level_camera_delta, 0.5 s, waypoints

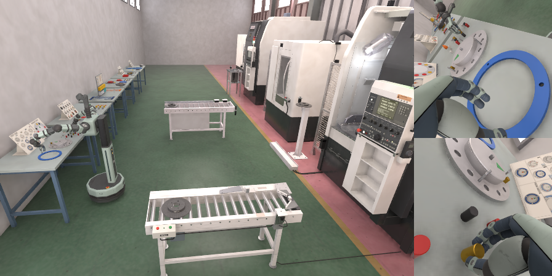R -1985 1420 3284, 0 100 -1, -46 0 -89, 13, tips 13 27 104, 20 53 105, 5 51 105, -8 34 53. L -1944 1338 2536, 1 100 1, 12 1 -99, 41, tips 13 -12 104, 20 -66 105, 5 -67 105, -8 -34 56. Base. Camera 2307, 1 41 91, 100 -1 0

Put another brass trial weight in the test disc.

R512435446500464500487t501517494i498491497m500492497r500500497 L500500500500500500501t500501500i500499500m500500500r500501500 B501501500
